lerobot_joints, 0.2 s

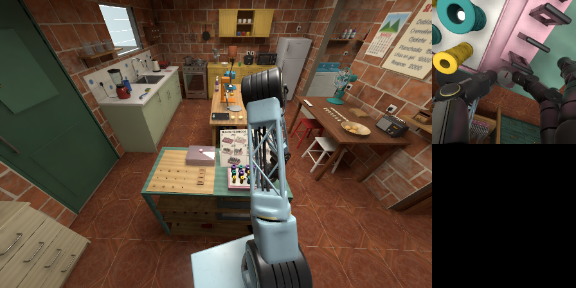R joints 8 41 -34 126 52 27 0, 477 -312 930, 1 -1 -100, 11 -99 1, 22, tips 0 -23 175, 30 95 176, 0 23 177, -30 95 176. Torso joints 605. Base. Head -15 41. Camera 22 181 1765, 73 -20 -65, -27 -96 0
{"j1.pos": 8.2, "j2.pos": 40.7, "j3.pos": -33.8, "j4.pos": 125.5, "j5.pos": 51.7, "j6.pos": 27.4, "j7.pos": 0.4, "grip.pos": 15, "thumb_x.pos": 0.0, "thumb_y.pos": -23.0, "thumb_z.pos": 175.0, "index_x.pos": 30.3, "index_y.pos": 94.7, "index_z.pos": 176.2, "middle_x.pos": 0.0, "middle_y.pos": 22.6, "middle_z.pos": 177.2, "ring_x.pos": -30.3, "ring_y.pos": 94.6, "ring_z.pos": 176.1, "t1.pos": 605.1, "forward.pos": 0.0, "left.pos": 0.0, "turn_left.pos": 0.0, "pan.pos": -15.4, "tilt.pos": 40.6}

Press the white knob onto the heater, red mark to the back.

{"j1.pos": 8.2, "j2.pos": 40.6, "j3.pos": -33.8, "j4.pos": 125.5, "j5.pos": 51.6, "j6.pos": 27.6, "j7.pos": 0.5, "grip.pos": 5, "thumb_x.pos": 0.0, "thumb_y.pos": -1.7, "thumb_z.pos": 166.2, "index_x.pos": 30.3, "index_y.pos": 94.3, "index_z.pos": 176.4, "middle_x.pos": 0.0, "middle_y.pos": -9.4, "middle_z.pos": 162.7, "ring_x.pos": -30.3, "ring_y.pos": 94.4, "ring_z.pos": 176.2, "t1.pos": 605.5, "forward.pos": -0.1, "left.pos": 0.0, "turn_left.pos": 0.0, "pan.pos": -15.4, "tilt.pos": 40.6}
